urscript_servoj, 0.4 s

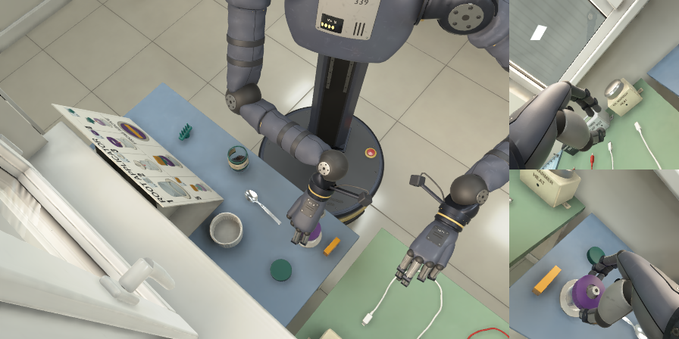R joints 28 1 -61 89 -11 -93 76, 482 42 62, 0 1 -100, 95 -31 0, 52, tips 13 9 124, 24 76 125, 6 75 125, -10 43 56, -22 42 51. L joints 7 60 -29 113 12 -23 35, 547 280 173, 53 -5 -84, -76 41 -50, 26, tips 14 -26 124, 23 -67 125, 6 -67 125, -10 -40 66, -21 -39 60. Torso joints 738. Base. Camera 809 60 1144, -38 -17 -91, -31 95 -5
servoj([0.4827, 0.0142, -1.0587, 1.5584, -0.1983, -1.6318, 1.3273]) # right
rq_move(118) # right
set_thumb([0.013, 0.009, 0.124]) # right
set_index([0.024, 0.076, 0.125]) # right
set_middle([0.006, 0.075, 0.125]) # right
set_ring([-0.010, 0.043, 0.056]) # right
set_little([-0.022, 0.042, 0.051]) # right
servoj([0.1162, 1.0458, -0.5021, 1.9756, 0.2130, -0.4035, 0.6037]) # left
rq_move(187) # left
set_thumb([0.014, -0.026, 0.124]) # left
set_index([0.023, -0.067, 0.125]) # left
set_middle([0.006, -0.067, 0.125]) # left
set_ring([-0.010, -0.040, 0.066]) # left
set_little([-0.021, -0.039, 0.060]) # left
set_torso([0.738])
set_base([0.000, 0.000, 0.0000])

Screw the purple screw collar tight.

servoj([0.4818, -0.0124, -1.0520, 1.5394, -0.2285, -1.6797, 1.3627]) # right
rq_move(154) # right
set_index([0.024, 0.075, 0.125]) # right
set_ring([-0.010, 0.042, 0.056]) # right
set_little([-0.021, 0.042, 0.051]) # right
servoj([0.1131, 1.0460, -0.4997, 1.9760, 0.2114, -0.4013, 0.6048]) # left
rq_move(186) # left
set_thumb([0.015, -0.026, 0.124]) # left
set_ring([-0.010, -0.040, 0.065]) # left
set_base([0.000, 0.000, -0.0002])
